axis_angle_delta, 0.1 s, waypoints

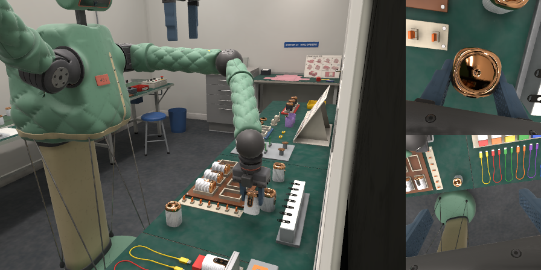R 675 -400 616, 0 0 -100, 0 -100 0, 110. L 805 -198 92, 3 14 -99, 98 -19 0, 48. Camera 958 -1064 624, -33 89 -33, 94 34 -3

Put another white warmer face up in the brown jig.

right position: 0.0 -0.1 0.0
left position: -0.9 2.5 0.1; rotation: -0.63 0.21 -0.75 14.2; gripper: 3.5
